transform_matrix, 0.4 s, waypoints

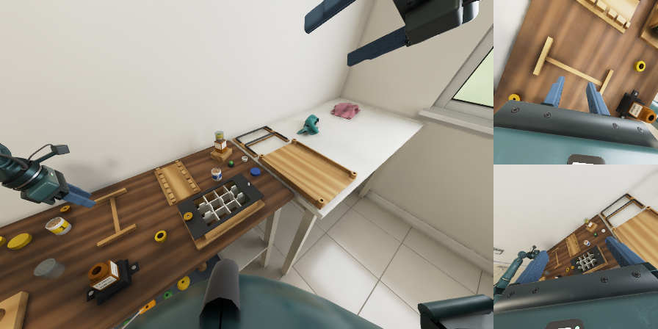R 402 -177 479, 69 50 -52, 32 -86 -40, 110. L 464 431 102, 18 -30 -94, -72 -69 9, 42. Base. Camera 113 -9 500, 75 -8 -66, -11 -99 0
right matrix: 0.643 0.322 0.695 0.402 -0.108 -0.860 0.498 -0.177 0.758 -0.395 -0.519 0.479; gripper: 0.110
left matrix: 0.674 -0.717 0.180 0.464 -0.655 -0.692 -0.304 0.431 0.342 0.087 -0.936 0.102; gripper: 0.042
base: 0.000 0.000 0.000

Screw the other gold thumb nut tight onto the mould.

left matrix: 0.872 -0.342 0.351 0.476 -0.295 -0.938 -0.180 0.477 0.390 0.053 -0.919 0.101
